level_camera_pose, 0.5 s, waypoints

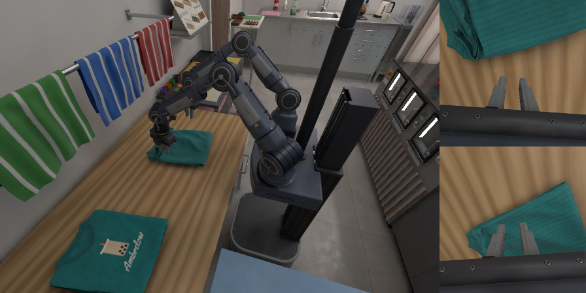R -176 688 979, -7 100 5, 85 9 -51, 22. L -261 688 689, -8 100 4, 85 9 -51, 20. Base. Camera 1650, 0 69 72, 100 0 0
R456672495493600505585509449022 L435672422492600504585509449020 B500500500

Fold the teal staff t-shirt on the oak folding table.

R463673489496600504544505410022 L430673434493600503544506410024
